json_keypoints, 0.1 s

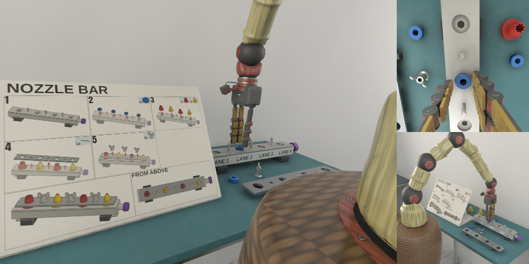R 573 -152 96, 0 -1 -100, 100 10 0, 33. Base. Camera 0 247 289, 89 -37 -25, -37 -93 6
{"arm": {"points": [573.1, -151.5, 216.2, 547.2, -154.7, 96.1, 599.8, -149.6, 96.3]}, "base": [0.0, 0.0, 0.000]}

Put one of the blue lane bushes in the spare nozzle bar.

{"arm": {"points": [571.8, -151.1, 216.9, 555.9, -153.2, 96.9, 588.5, -150.1, 97.0]}, "base": [0.0, 0.2, 0.000]}
